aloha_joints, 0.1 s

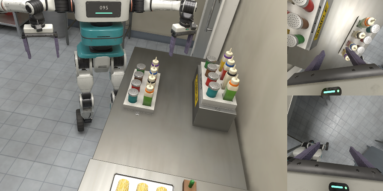R joints 107 76 -89 119 -77 103 -135, 360 -345 1057, 0 0 -100, 0 -100 0, 128. L joints 107 58 -86 87 -82 109 -140, 476 370 1108, 0 0 -100, 17 -99 0, 90. Torso joints 389. Base. Camera 1521 -191 1780, -71 26 -66, 26 96 11
[1.873, 1.018, -1.509, 1.512, -1.424, 1.899, -2.447, 0.70, 1.873, 1.323, -1.552, 2.081, -1.349, 1.805, -2.356, 1.00, 0.389, 0.000, 0.000, 0.000]

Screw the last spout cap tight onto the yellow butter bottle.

done
